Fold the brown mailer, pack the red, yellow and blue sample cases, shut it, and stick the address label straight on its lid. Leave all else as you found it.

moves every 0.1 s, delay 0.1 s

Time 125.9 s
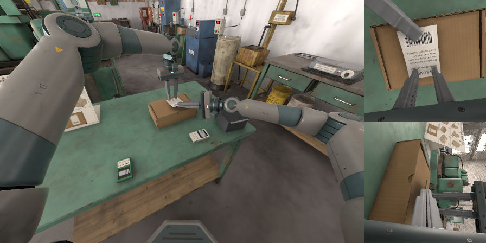C543 R498598384409523535486405527000e629573313 L488600401500600500411500454030e438519333 E501543

L499510499
R499498499 L500507499
R499497499500500500510
R499497499500500500507
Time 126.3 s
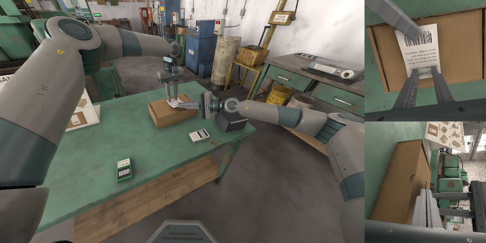C543 R498598384409523535486405527000e629573313 L488602402500600500411500454030e437520334 E501543

R500496497500500500510
R504494490
R509492482 L499504498
R515489477 L500498497
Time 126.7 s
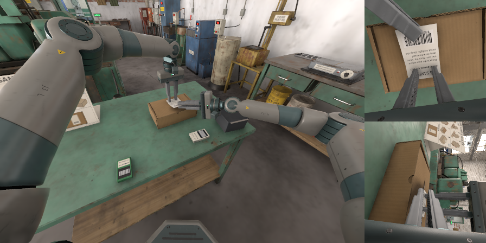C543 R498597382409523535486405527010e631571313 L488602402500600501411500454030e437520334 E501543

R521486479499500499505 L502492493
R531481492497500498500e522491481 L507491483
R541477505495500497514 L512492475
R548473516493500496500 L511499475e498489496
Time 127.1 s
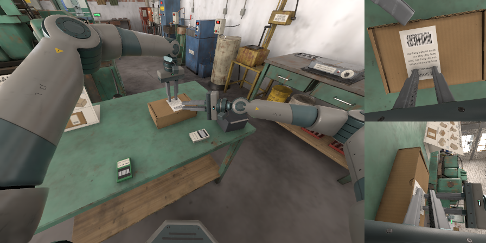C543 R506592377410525535485406529028e639566306 L489600399500600500411500454030e436517333 E501543

R549475519493499496517 L508505481
R535481515 L503510490
R518490508497499499504 L501510494
L500501496
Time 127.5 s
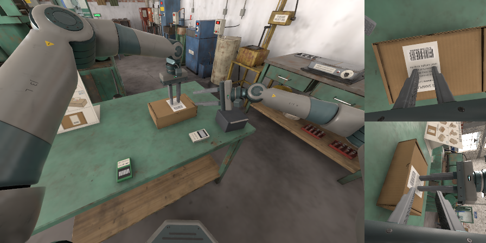C543 R520586383410531532481408535050e642566302 L492602393500600500411500454030e435515332 E501543

L502493492
L507491482
L512491474
L512498474
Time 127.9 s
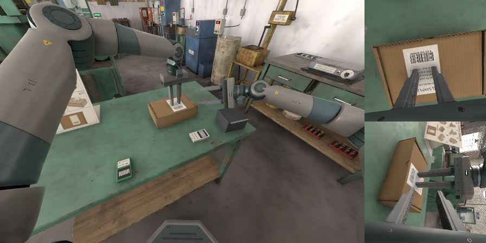C543 R521585384410531532481409536050e642566302 L494601390500600500411500454030e435513331 E501543

L509505481
R499499499 L504510490e504503501
L501511496
hold
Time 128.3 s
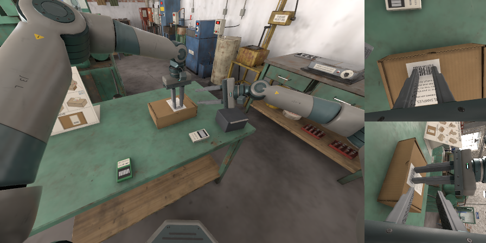C543 R521585384410531532481409536050e642566302 L497602385500600500411500454030e435512331 E501543

L499505498
hold
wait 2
L496484498
L490465496
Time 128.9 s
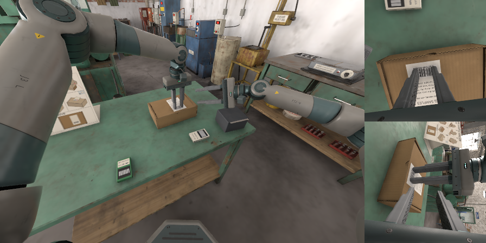C543 R521585384410531532481409536050e642566303 L497602385500600501411500454030e435511331 E501543

L473454494e477478487
L455457490500500500511e463476483
L441467487e452480481
L435473487500500500529e447485480
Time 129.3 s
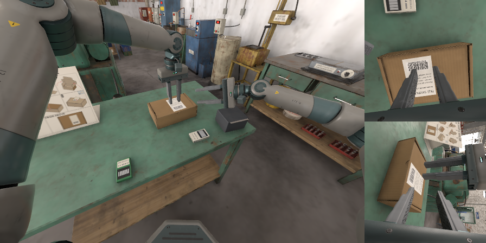C543 R521585384410531532481409536050e642566302 L488590383500600501411500454041e424503325 E501543

L434476487e447489479
L437477488e451491478
L455484490499500500500
L475491494
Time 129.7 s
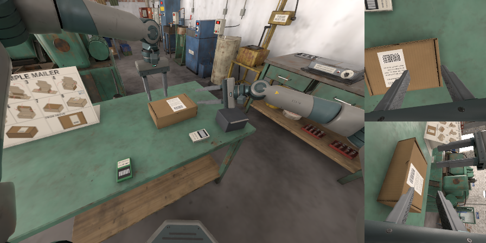C543 R521585384410531532481409536050e642566302 L470583380500600501411501454070e411500319 E501543

hold
hold
L499499499
hold
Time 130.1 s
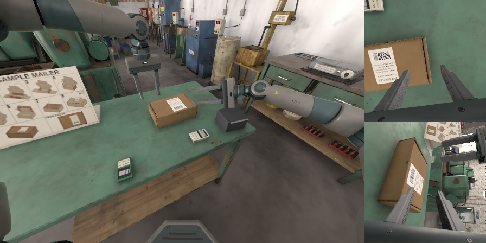C543 R521585384410531532481409536050e642566302 L464581378500600500411500454070e406499316 E501543

hold
hold
hold
hold
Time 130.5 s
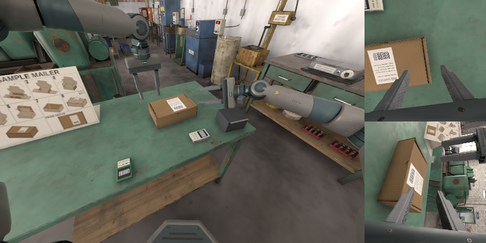C543 R521585384410531532481409536050e642566302 L464581378500600500411500454070e406499317 E501543

hold
hold
hold
hold
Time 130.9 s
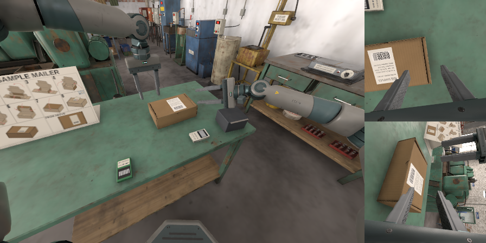C543 R521585384410531532481409536050e642566302 L464581378500600500411500454070e406499316 E501543

hold
hold
hold
hold
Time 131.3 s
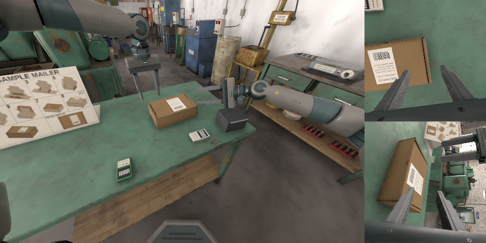C543 R521585384410531532481409536050e642566302 L464581378500600500411500454070e406499317 E501543

done
